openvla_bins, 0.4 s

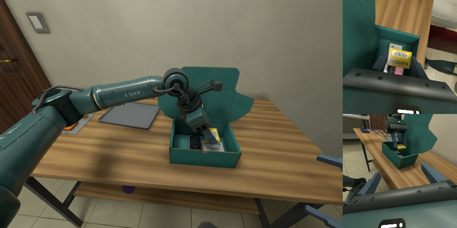R 309 145 280, -68 -20 71, 58 -74 34, 110. L 130 61 438, 57 69 44, -8 58 -81, 59. Base. Camera 411, 0 -81 -58

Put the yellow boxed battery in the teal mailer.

128 128 128 128 128 128 255 142 152 159 128 129 129 129 128 128 128
